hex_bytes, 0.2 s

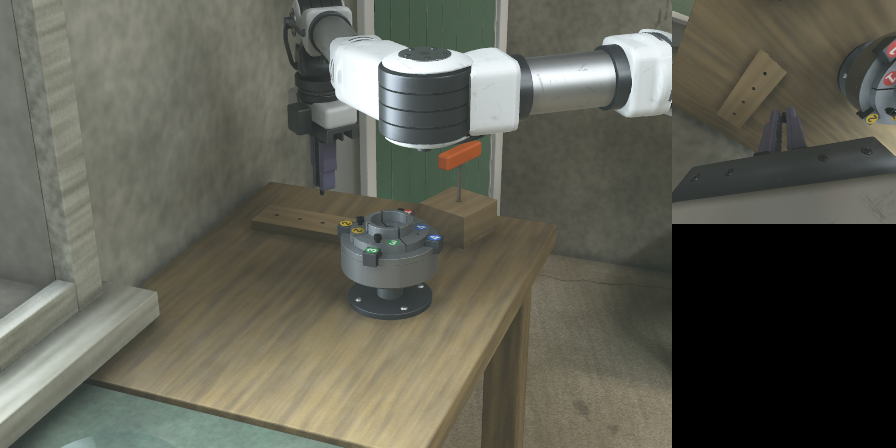R -33 574 1366, 0 100 1, 50 1 -87, 9. Base. Camera 687, -1 43 90, 100 3 0

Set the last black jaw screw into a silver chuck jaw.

870A6D7197FB7FCB0BFFF800800800
